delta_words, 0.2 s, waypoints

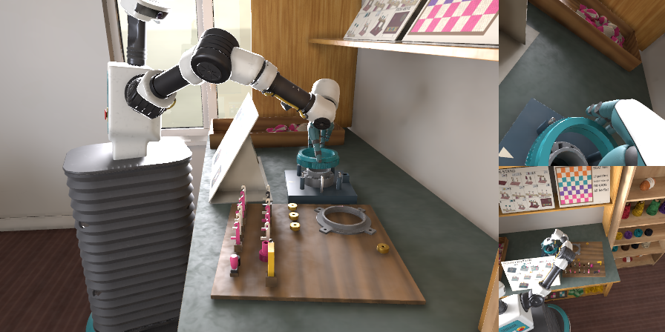R 194 353 1068, 0 100 0, 12 0 99, 96, tips 2 -20 118, 22 118 119, 3 111 121, -15 108 119, -29 117 93. Base. Camera 477, -1 34 94, 100 2 0

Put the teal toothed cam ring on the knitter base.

R right 1 down 3 away 4 cw 2t499522506i500500500m500488502r501489502l500500500 B500500500
